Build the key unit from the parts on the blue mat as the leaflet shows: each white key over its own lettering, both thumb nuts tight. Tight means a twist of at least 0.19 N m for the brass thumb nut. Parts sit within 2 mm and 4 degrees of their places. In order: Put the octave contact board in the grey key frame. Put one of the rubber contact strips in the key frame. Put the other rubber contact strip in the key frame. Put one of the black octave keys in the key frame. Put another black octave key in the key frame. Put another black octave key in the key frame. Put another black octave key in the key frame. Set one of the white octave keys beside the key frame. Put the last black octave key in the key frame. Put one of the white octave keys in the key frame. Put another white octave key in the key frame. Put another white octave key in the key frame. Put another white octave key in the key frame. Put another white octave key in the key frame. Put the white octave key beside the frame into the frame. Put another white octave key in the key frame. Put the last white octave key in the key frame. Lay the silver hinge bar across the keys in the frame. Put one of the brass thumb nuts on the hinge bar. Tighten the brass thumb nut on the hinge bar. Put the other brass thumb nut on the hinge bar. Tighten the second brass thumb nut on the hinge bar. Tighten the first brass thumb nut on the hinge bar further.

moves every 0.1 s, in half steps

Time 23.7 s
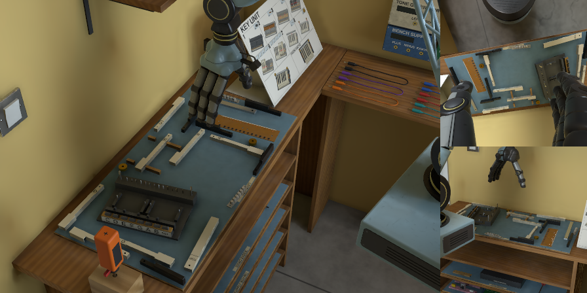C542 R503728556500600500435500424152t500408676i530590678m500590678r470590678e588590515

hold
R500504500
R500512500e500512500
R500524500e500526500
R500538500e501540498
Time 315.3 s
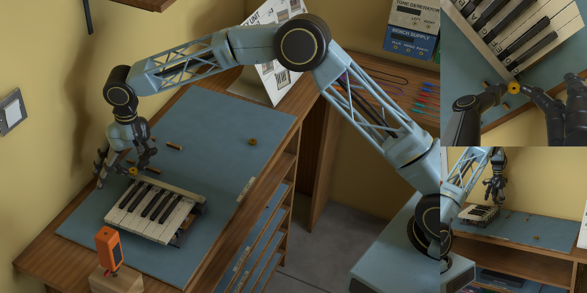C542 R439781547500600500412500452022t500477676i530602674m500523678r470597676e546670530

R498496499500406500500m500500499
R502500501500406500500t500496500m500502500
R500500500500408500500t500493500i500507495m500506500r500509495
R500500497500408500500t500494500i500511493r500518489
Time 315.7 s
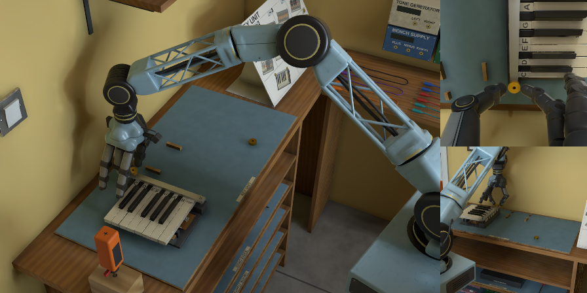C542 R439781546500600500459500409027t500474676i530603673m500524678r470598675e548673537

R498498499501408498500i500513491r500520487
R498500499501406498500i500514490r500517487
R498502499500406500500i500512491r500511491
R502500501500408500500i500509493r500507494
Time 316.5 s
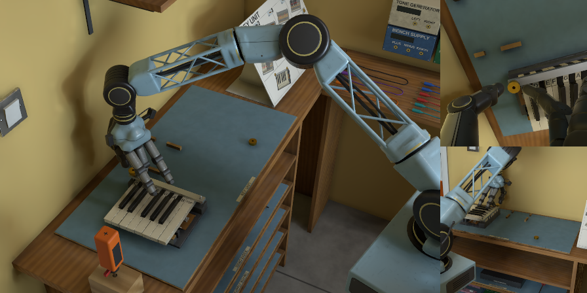C542 R439781546501600500577500436035t500470676i530624658m500528678r470624657e550681547

R498506499500414500500
R501504498500444500500
R503502500500476500500
hold
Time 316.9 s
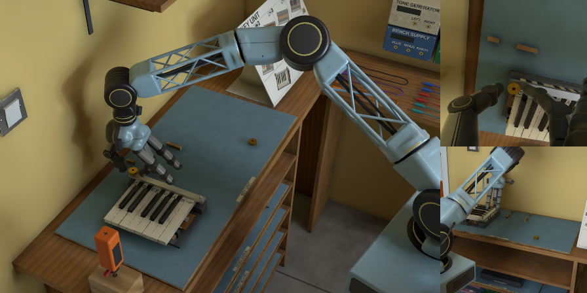C542 R439782546500600500596500473035t500470676i530624657m500528678r470624657e550684550

hold
hold
R499498502500502500500t500504500m500496500
Rt500505500m500494500
R497500500500506500500t500505500
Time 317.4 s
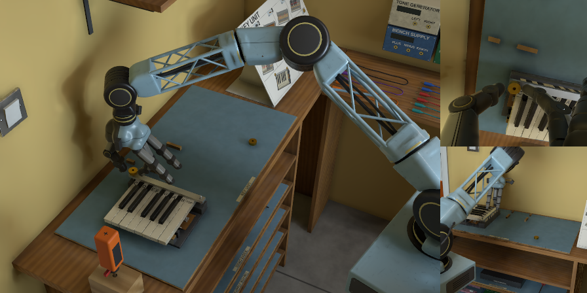C542 R438782546500600500596500473029t500472676i530624657m500525678r470624657e550684550

R498500499500508500500t500505500m500494500
R497500500500510500500t500505500m500499500
R499500502500514500500t500501499m500496498
R499500502500528500500t500503499i500496503m500491497r500496504
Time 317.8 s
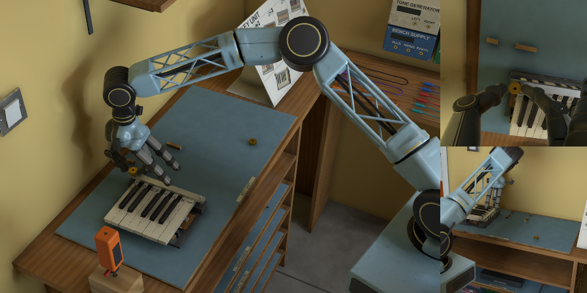C542 R438782546501600500594499466023t500477676i530624657m500524679r470624657e550684549

R500500500500544500500t500505498i500493506m500487496r500493506e500496494
R500498500500566500500i500493506m500487496r500493506
R500500503500582500500t500505499i500492506m500487496r500492506
R499498502500592500500i500492506m500487496r500492506
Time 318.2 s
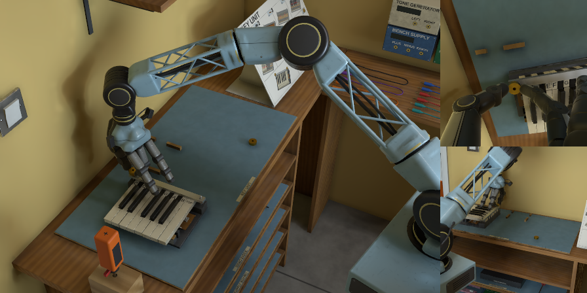C542 R438782546501600500572499431019t500479675i530617664m500522678r470617663e549681547

R500498503500594500500t500505498i500492506r500492506
R502498501502596501500i500492505r500492505
R502500501502598501500i500492505r500492505
R502498501499598502500i500493504r500493504
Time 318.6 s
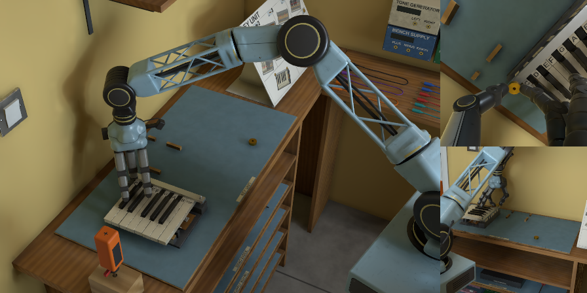C542 R438782546500600500514500401019t500479675i530607670m500521678r470607670e548677541

R502498501499598502500i500492504r500492504e497484479
R503498503500598500500
R503498503500598500500i500494503r500494503
R502498501500598500500i500495502r500494502
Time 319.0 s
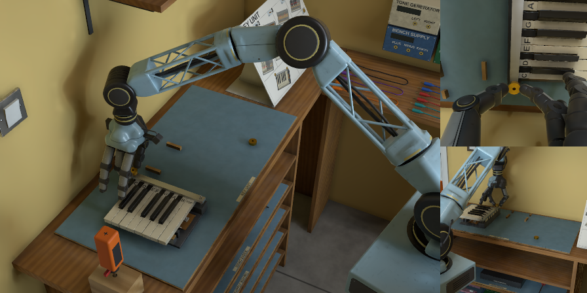C542 R439782546500600500448500415019t500478675i530599674m500521678r470599674e547673536

R503498500500598500500
R503500500500598500500
R503500500500596500500
R503498500500566500500
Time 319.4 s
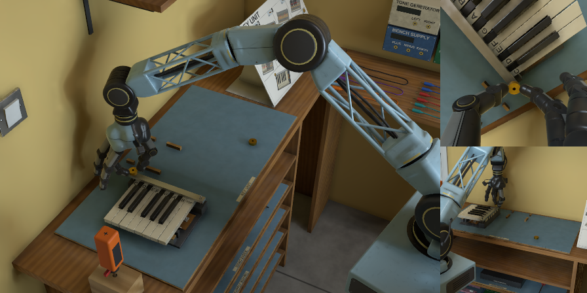C542 R439782546500600500406500467019t500479675i530595676m500521678r470594676e545670529

R502498501500530500500
R502500501
hold
hold
